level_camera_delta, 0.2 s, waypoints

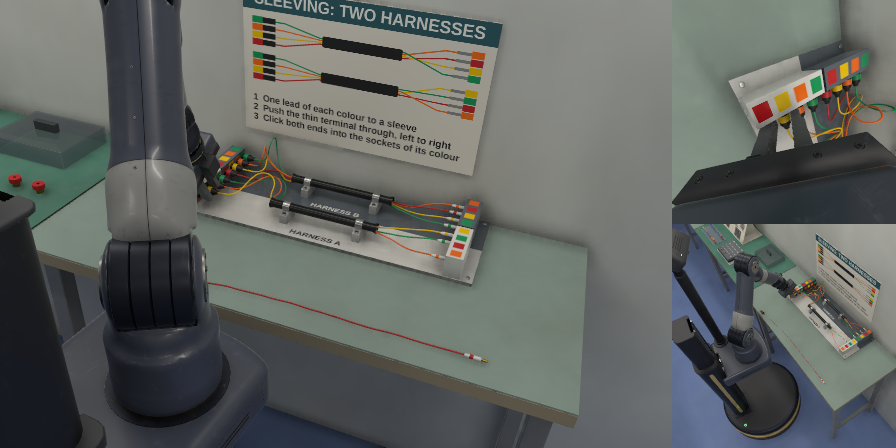R -217 646 1081, 19 87 46, 31 -50 81, 22. Base. Camera 691, 3 55 83, 100 -6 0

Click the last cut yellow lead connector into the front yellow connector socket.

R500497497500500500508 B500500500
